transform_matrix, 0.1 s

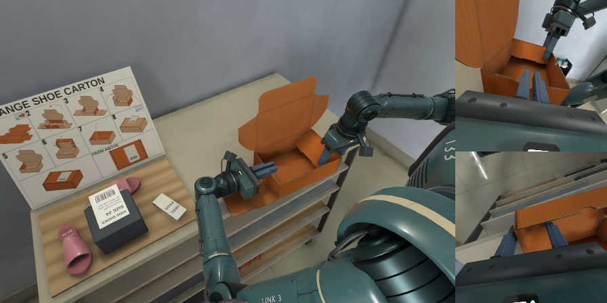R 380 -75 50, 11 13 -98, 6 99 14, 52. L 441 98 63, -7 -99 -11, -100 7 3, 7. Base. Camera 49 449 696, 60 -32 -73, -51 -86 -4
right matrix: -0.992 0.060 0.111 0.380 0.075 0.988 0.134 -0.075 -0.101 0.141 -0.985 0.050; gripper: 0.052
left matrix: 0.018 -0.997 -0.070 0.441 -0.112 0.068 -0.991 0.098 0.994 0.025 -0.110 0.063; gripper: 0.007
base: 0.000 0.000 0.000

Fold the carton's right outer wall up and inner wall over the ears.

right matrix: -0.992 0.069 0.110 0.380 0.072 0.997 0.023 -0.074 -0.108 0.031 -0.994 0.030
left matrix: 0.020 -0.997 -0.070 0.441 -0.121 0.067 -0.990 0.098 0.992 0.028 -0.119 0.057; gripper: 0.008
